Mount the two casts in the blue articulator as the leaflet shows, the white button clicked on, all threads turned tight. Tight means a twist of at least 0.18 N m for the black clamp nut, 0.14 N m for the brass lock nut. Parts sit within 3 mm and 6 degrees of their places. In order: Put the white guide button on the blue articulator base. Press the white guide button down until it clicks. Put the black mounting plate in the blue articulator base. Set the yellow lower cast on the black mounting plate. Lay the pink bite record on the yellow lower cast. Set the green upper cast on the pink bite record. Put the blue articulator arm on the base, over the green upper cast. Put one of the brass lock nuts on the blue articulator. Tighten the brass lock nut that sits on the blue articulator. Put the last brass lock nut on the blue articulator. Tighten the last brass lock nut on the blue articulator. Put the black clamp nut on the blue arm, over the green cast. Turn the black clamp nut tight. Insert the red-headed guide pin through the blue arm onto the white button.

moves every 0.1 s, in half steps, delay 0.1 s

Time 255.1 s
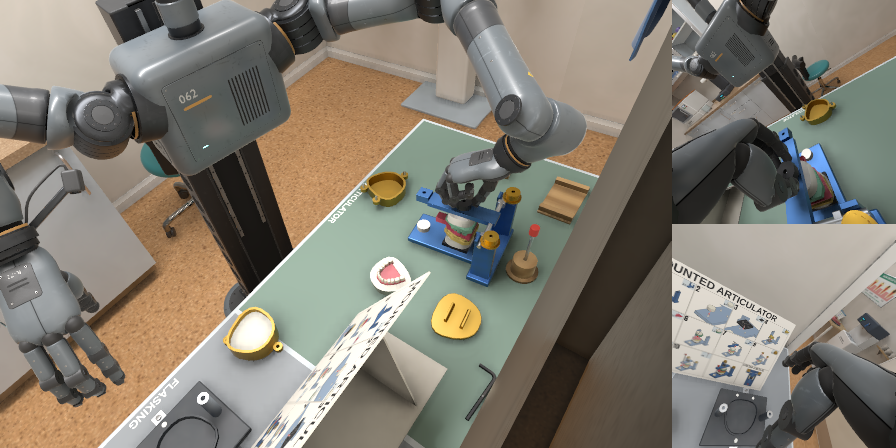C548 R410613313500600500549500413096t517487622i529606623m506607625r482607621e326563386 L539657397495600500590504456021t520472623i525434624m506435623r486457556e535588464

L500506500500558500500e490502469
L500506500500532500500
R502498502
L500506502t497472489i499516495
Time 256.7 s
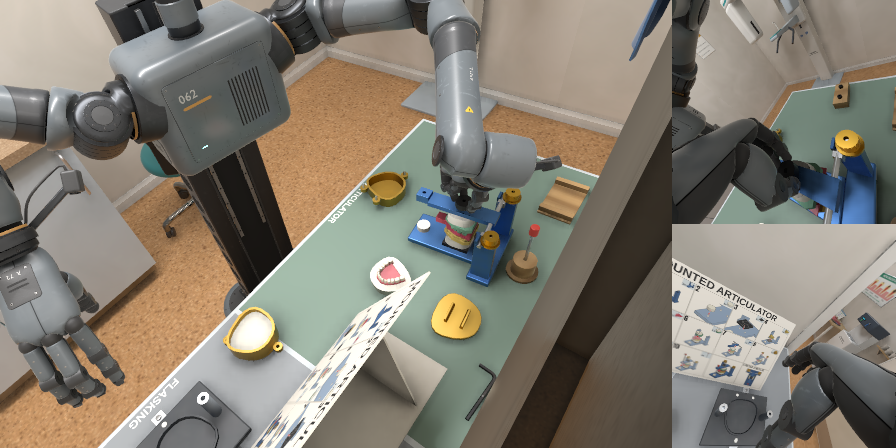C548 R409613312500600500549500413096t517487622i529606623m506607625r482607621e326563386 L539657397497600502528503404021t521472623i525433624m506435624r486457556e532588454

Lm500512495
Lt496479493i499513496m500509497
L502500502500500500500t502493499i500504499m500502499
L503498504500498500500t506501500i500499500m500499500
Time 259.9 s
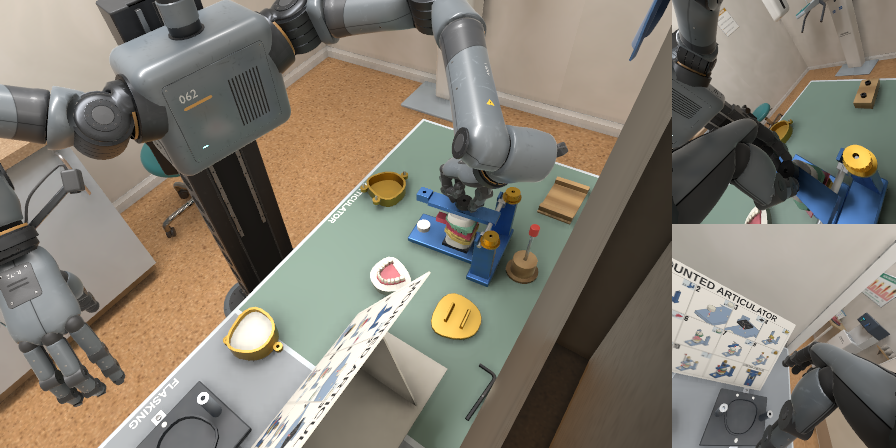C548 R410613313500600500549500413096t517487622i529606623m506607625r482607621e326563386 L539657397496600502546503411022t519472623i525434624m506435624r487460559e532588455

Lt498476492i499511497m500511496
Lm500510496r500499499
R504500501 L503506504t497474490i499514496m500511495r500498499
hold
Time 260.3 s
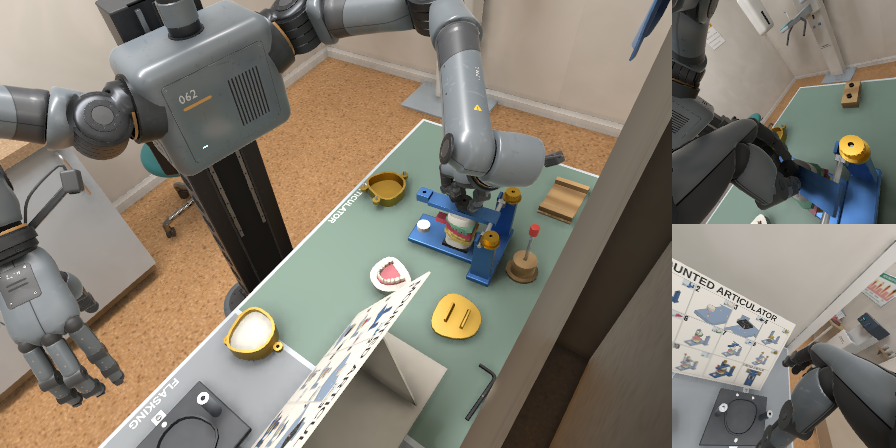C548 R410613313500600500549500413096t517487622i529606623m506607625r482607621e326563386 L539657397497600503538504407022t521472623i525432624m506435624r487458557e532589454

Lt497479493i499511497m500509497
L501502504t499493498i500504499m500503499r500501500
L501500504t500501500i500499500m500499500
Lt500501500
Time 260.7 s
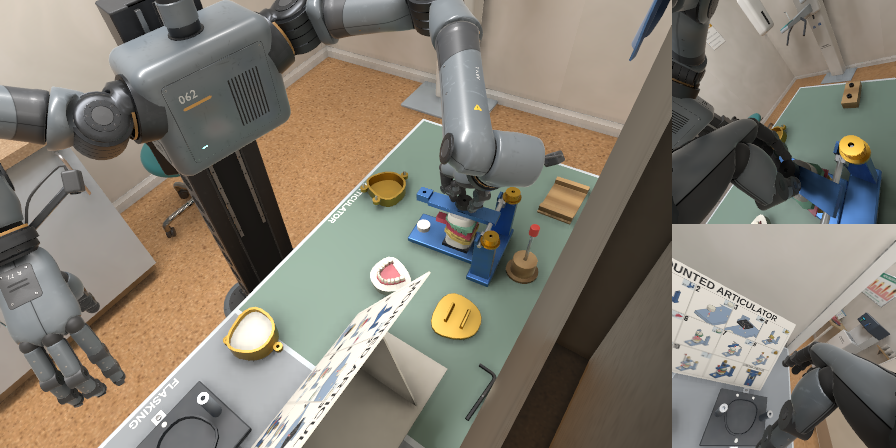C548 R410613313500600500549500413096t517487622i529606623m506607625r482607621e326564386 L539657397497600503538504407023t521473623i525432624m506435624r486458556e532589454

Lt499501500i500498500m500498500
Lt500502500i500497500m500498500
Lt499506500i501494500m500493500r500501502
Lt497509500i501493500m500491500r500501505
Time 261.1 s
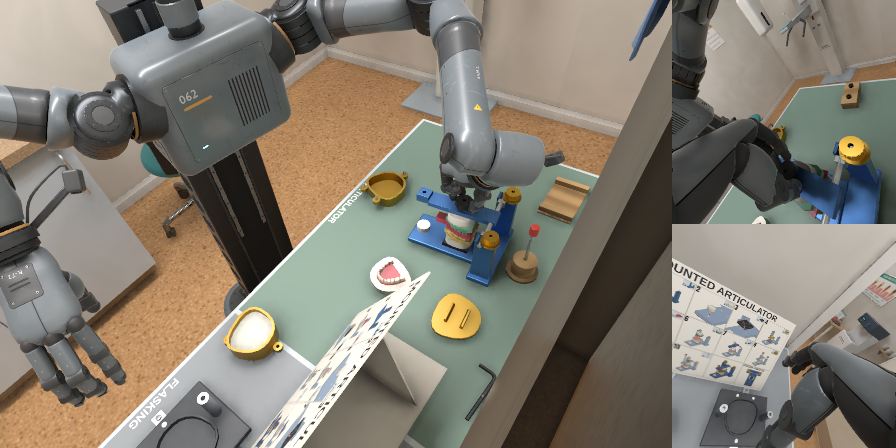C548 R410613313500600500549500413096t517487622i529606623m506607625r482607621e326564386 L539657397497600503537504407028t521476623i526429624m506432624r487458556e532589454

R498498500 Lt496508500i500495500r500502506
L500500498t497504500r500501506
Lr500500505
L500496500t499495500i500502500m500502500r500500504
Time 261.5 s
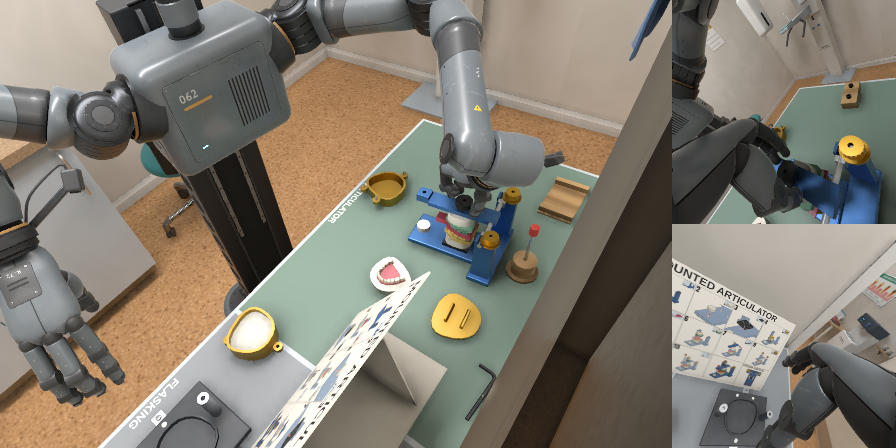C548 R410613313500600500549500413096t517487622i529606623m506607625r482607621e326563386 L539657397497600503537504407043t518484623i526424624m506424624r487460563e532589454

L500476502t500494500m500501500
L502458500500496500500t501480496i499509499m500508498r500500499e497478505
L504458497500480500500t500498500i500503500m500503500r500500501e496480503
L507468495500464500500t500488498i500506499m500506499r500500499e498488498
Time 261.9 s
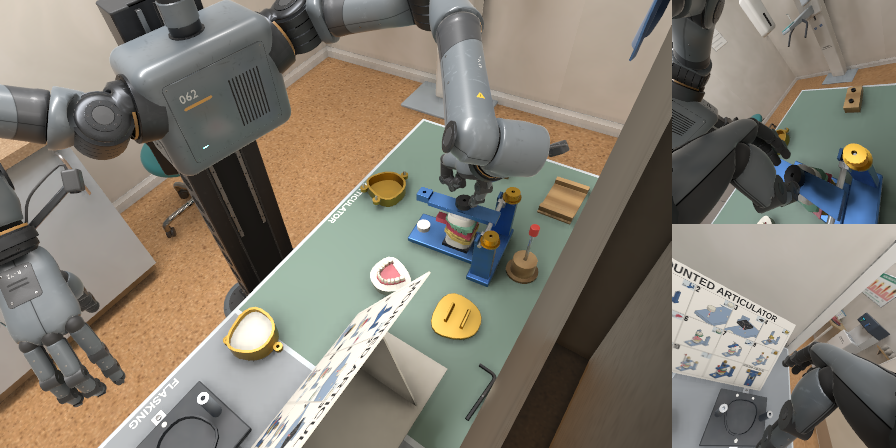C548 R410613313500600500549500413096t517487622i529606623m506607625r482607621e326563386 L539651397497600503540504408027t518472622i526429624m506428623r487460565e532586455

L515476492500454502500t499508502i500498501m500499502r500500501
L520480487500446502500
L524484485500438500500r500500501
L524486483500434500500m500499500
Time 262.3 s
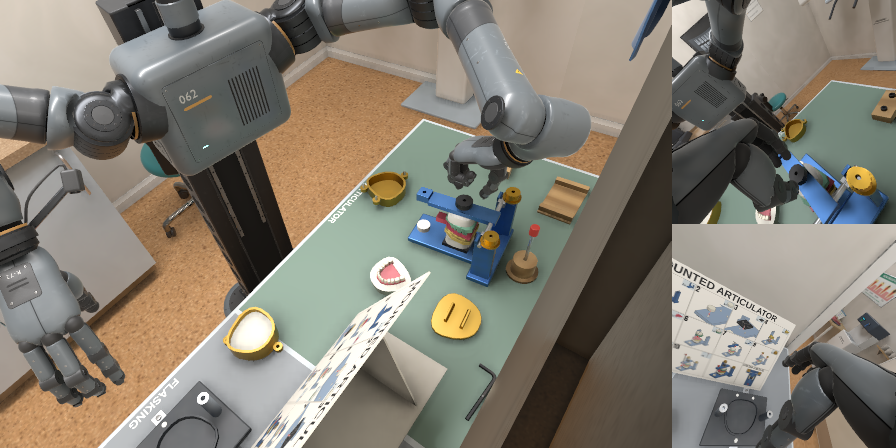C548 R410613313500600500549500413096t517487622i529606623m506607625r482607621e326563386 L543646395495600502571504430031t517476623i526428625m506429625r487460566e531585454

L524488483500430500500e502498502
L524490483500430500500e503494510
L526492482500432500500e504496518
L526494484500430500500e509496525
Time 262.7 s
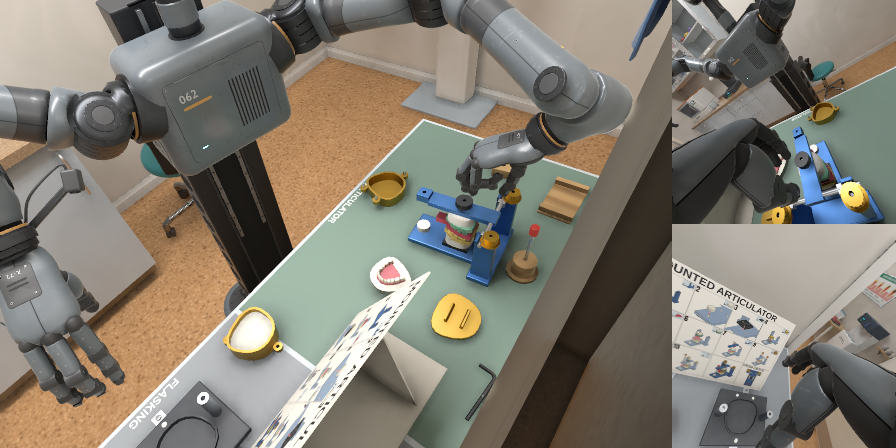C548 R410613313500600500549500413096t517487622i529606623m506607625r482607621e326563386 L548644390495600500597504476034t517478624i526428625m506428624r487460567e532585455

L524494485500430500500e511492533
R502500502 L524496487500430500500e514498543
L524496485500430500500e513504553
R500500500 L524496483500430500500e513504553
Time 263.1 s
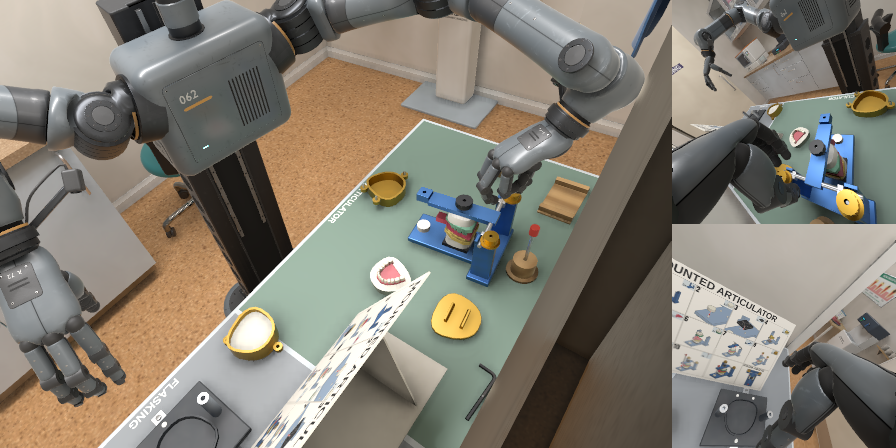C548 R410613313500600500549500413096t517487622i529606623m506607625r482607621e326564386 L554643387496600498595504529034t517478624i526428625m506428624r487460567e534584462

R498500500 L524496481500430500500e509498551
L524498481500430500500
L526500480500430500500
L526502480500434500500
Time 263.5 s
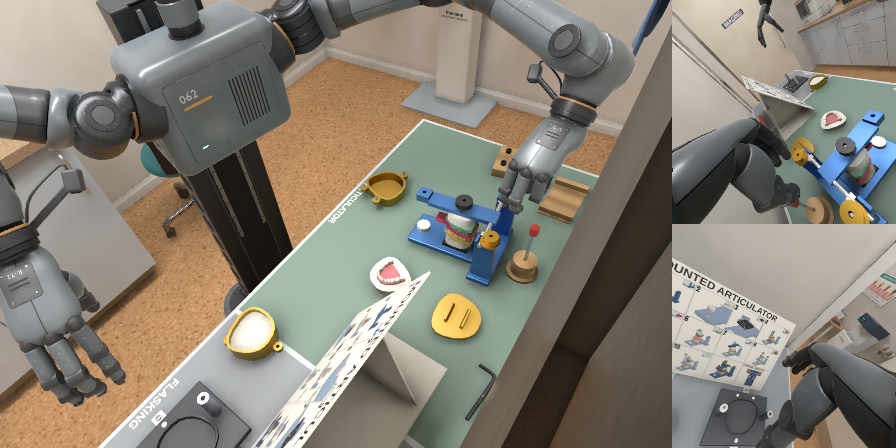C548 R410613313500600500549500413096t517487622i529606623m506607625r482607621e326563386 L559642382496600497567504574034t517478624i526428625m506428624r487460567e536584473

L524504481500440500500
L522510483500448498500
L516514488500456498500e496482515
L511518490500464498500e495482509
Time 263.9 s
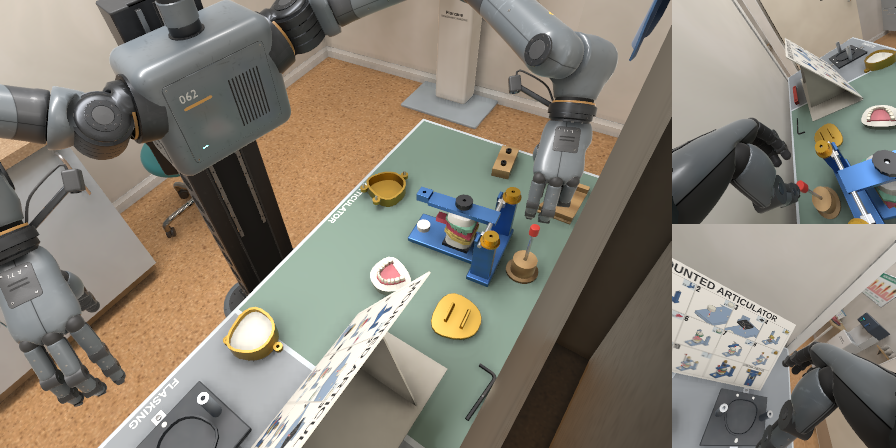C548 R410613313500600500549500413096t517487622i529606623m506607625r482607621e326563386 L565644378497600497529504596034t517478624i526428625m506428624r487460567e535582479

L505526495500474498500
L502532498500482500500
L502522500
hold
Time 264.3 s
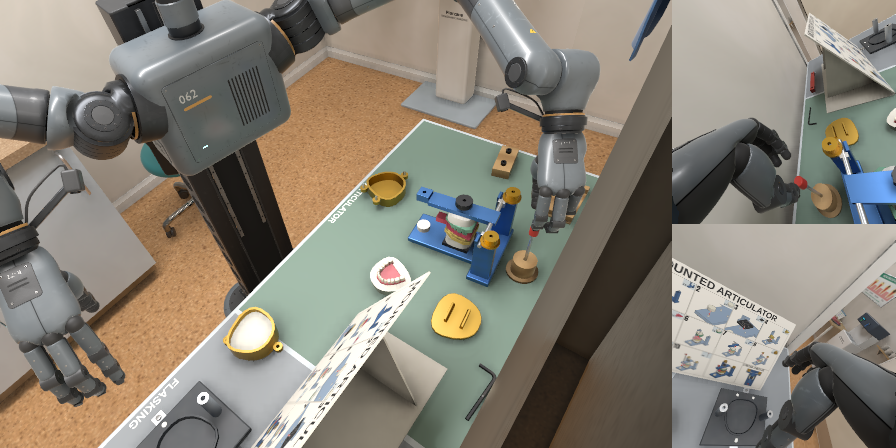C548 R410613313500600500549500413096t517487622i529606623m506607625r482607621e326563386 L566649377498600496511504599034t517478624i526428625m506428624r487460567e535579480

L500502500
hold
hold
hold
L498520500
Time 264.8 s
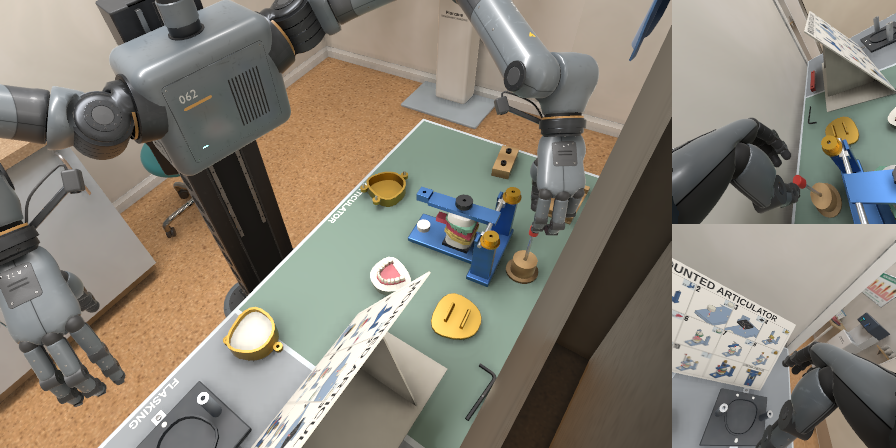C548 R410613313500600500549500413096t517487622i529606623m506607625r482607621e326563386 L566650377498600496511504599034t517478624i526428625m506428624r487460567e535580480

L496538501
L496538501
L498526500
L500514500
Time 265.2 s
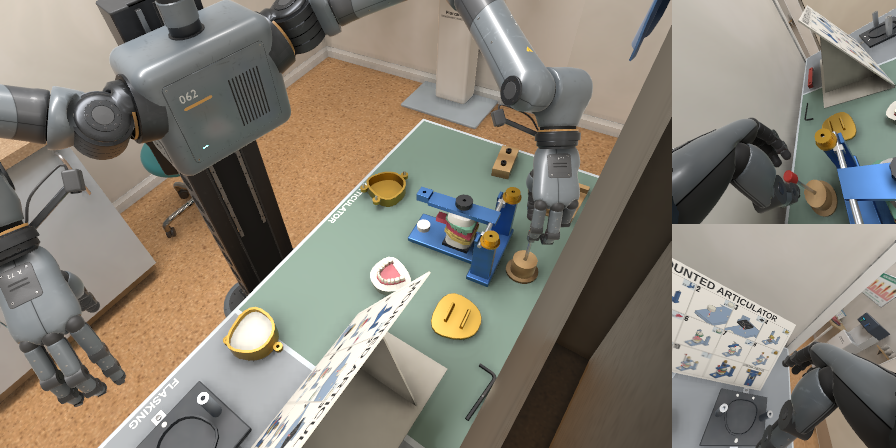C548 R410613313500600500549500413096t517487622i529606623m506607625r482607621e326563386 L565656377498600496511504599034t517478624i526428625m506428624r487460567e536582479

hold
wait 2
L500500500t500494500i499505500m500505500
L500502500
Li499506500m500505500
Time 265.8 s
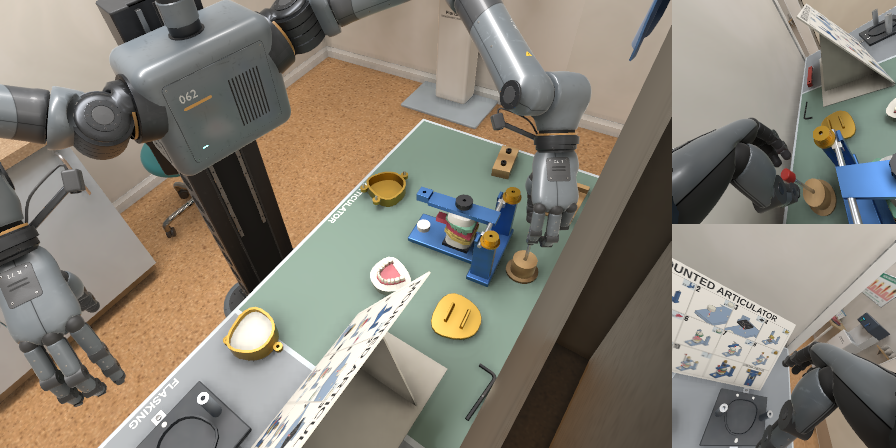C548 R410613313500600500549500413096t517487622i529606623m506607625r482607621e326563386 L565658377498600496511504599032t517478624i526429625m506429624r487460567e536583479

Lt500496500i499506500m500505500
Lt500496500i499506500m500505500
Lt500496500i499506500m500505500
Lt500496500i499506500m500505500
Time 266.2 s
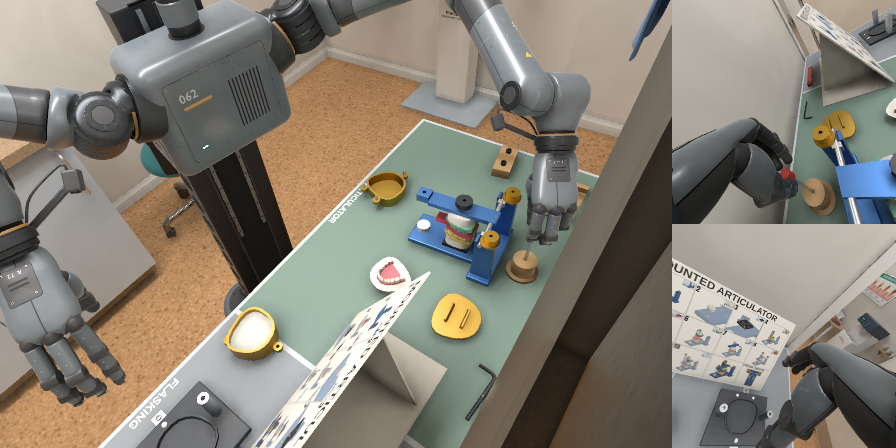C548 R410613313500600500549500413096t517487622i529606623m506607625r482607621e326563386 L565658377498600496511504599018t517471624i525437625m506436625r487460567e536583479

Lt500496500m500505500
Lt500495500m500505500
Lt500499500i500502500m500501500
Lt501494498i500504498m500502498r500500499
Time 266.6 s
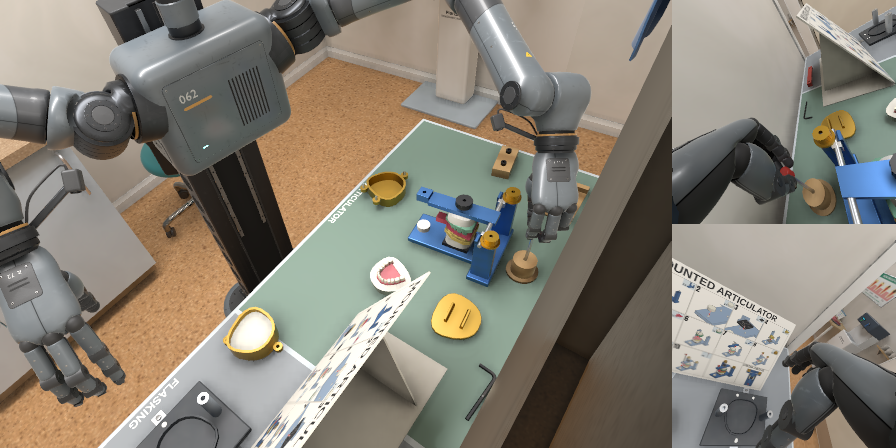C548 R410613313500600500549500413096t517487622i529606623m506607625r482607621e326563386 L565658377498600496511504599010t517468624i524442625m506441625r487460567e536583479

Lt501489496i499507497m500504497r500500497
L500496500t501487495i499507497m500505497
L500476500t501488496m500505498r500500497
L500450500t501490497r500500497e493476507
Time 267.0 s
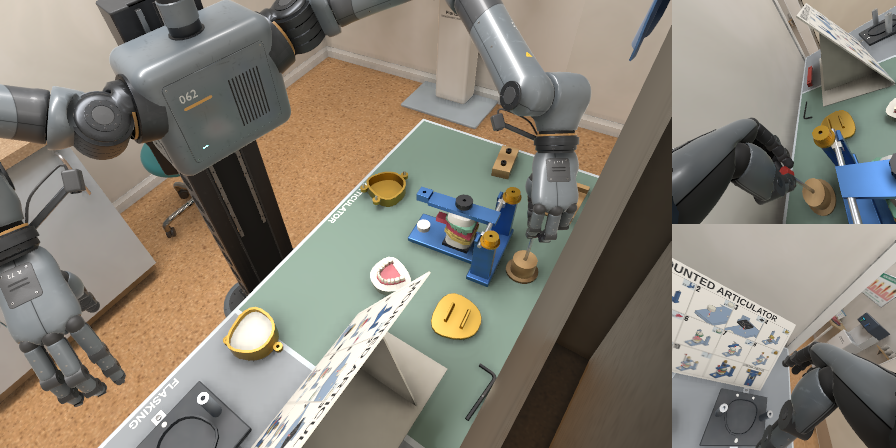C548 R410613313500600500549500413096t517487622i529606623m506607625r482607621e326563386 L565658377498600496511504599007t517466623i524443624m506441624r487460564e536583479

L496422503500502500500r500500497e491470511
L493400507500508500500r500500497e490470517
L484390514500514500500r500500497e489472524
L475392522500520500500t501489497e489474524
